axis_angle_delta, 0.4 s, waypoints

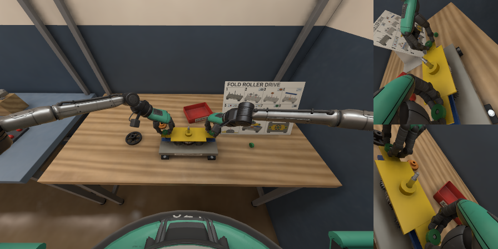R 462 -123 128, 0 -1 -100, 84 54 -1, 20, tips 16 29 124, 24 63 125, 7 64 125, -10 42 57, -22 41 52. L 465 107 128, -1 1 -100, -20 98 1, 20, tips 14 -29 124, 24 -63 125, 6 -64 126, -9 -41 57, -21 -40 52. Base. Head 0 47. Camera 89 0 604, 66 0 -75, 0 -100 0

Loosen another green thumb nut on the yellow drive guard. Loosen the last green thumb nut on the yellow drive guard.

right position: 0.2 -0.2 -0.1; rotation: 0.01 0.01 1.00 29.7; gripper: 0.6; thumb: 0.1 1.6 -0.4; index: -0.2 -0.8 -0.2; middle: 0.0 -0.7 -0.3; ring: 0.0 0.1 -0.1; little: 0.0 0.1 -0.1
left position: 0.1 0.1 -0.1; rotation: 0.00 -0.01 1.00 30.4; gripper: 0.5; thumb: 0.2 -1.7 -0.5; index: -0.2 0.9 -0.3; middle: -0.1 0.9 -0.4; ring: -0.1 -0.1 -0.1; little: 0.0 -0.1 -0.1
base: 0.0 0.0 0.0
head: 0.0 -0.1
